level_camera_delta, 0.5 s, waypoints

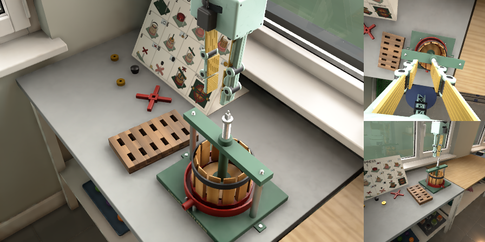R 76 575 678, -2 100 -1, 65 1 -76, 38. Base. Camera 906, -1 71 71, 100 1 0

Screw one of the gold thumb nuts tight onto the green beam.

R396515674503477498510 B500500500
